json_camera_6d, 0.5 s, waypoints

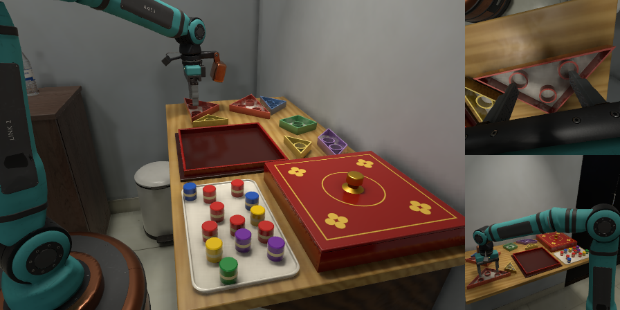R -139 -202 1059, 0 89 46, -25 -45 86, 81. Camera 366, 0 -89 -46
{"arm": {"position": [-0.139, -0.202, 1.059], "rotation": [-0.968, 0.116, -0.221, -0.249, -0.447, 0.859], "gripper": 0.081}}

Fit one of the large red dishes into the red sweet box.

{"arm": {"position": [-0.139, -0.173, 1.074], "rotation": [-0.969, 0.116, -0.221, -0.249, -0.447, 0.859], "gripper": 0.081}}
